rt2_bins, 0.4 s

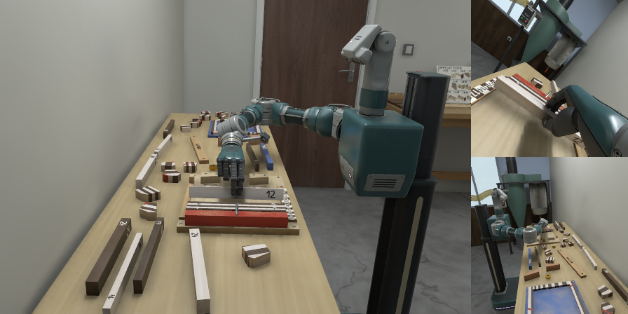R 435 94 886, 0 44 -90, 0 90 44, 8, tips 15 37 124, 23 60 125, 6 59 125, -10 43 56, -22 42 51. Base. Camera 470 1092 1316, -3 -95 -32, -100 2 3

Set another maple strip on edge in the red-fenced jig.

0 128 134 108 127 128 134 255 128 128 128 128 128 128 128 128 128 128 128 128 128 128 128 128 128 128
